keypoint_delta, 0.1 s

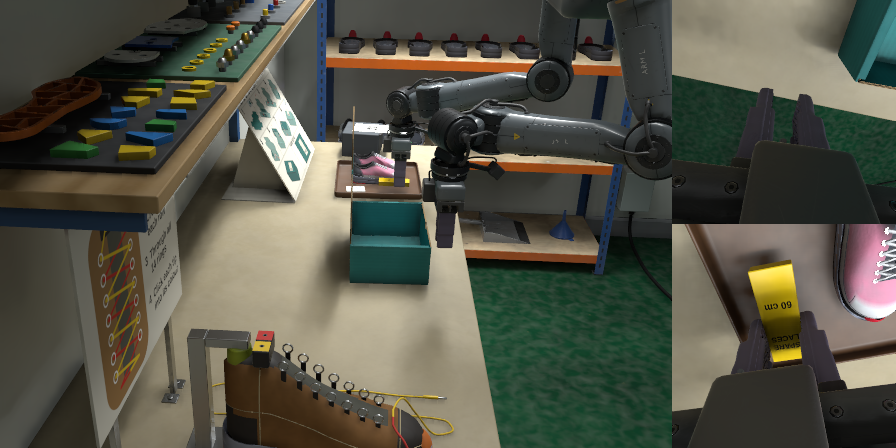R 176 700 1832, 0 100 0, 9 0 100, 28. L 210 598 1262, 0 100 0, 3 0 100, 19. Base. Camera 739, 1 41 91, 100 -1 0

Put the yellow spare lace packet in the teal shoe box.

R499450495502499526497499472 L500500500 B500500500
